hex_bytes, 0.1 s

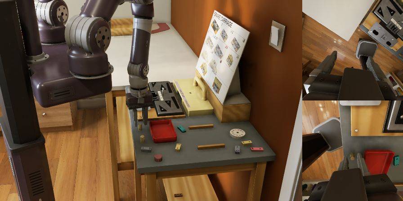R -52 651 1121, 0 100 0, 95 0 31, 30. L -232 408 1529, 0 100 0, 52 0 -85, 94. Base. Camera 688, -1 45 90, 100 1 0

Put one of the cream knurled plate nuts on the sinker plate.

7FD803833800800800AF6800800800800800800000800800800
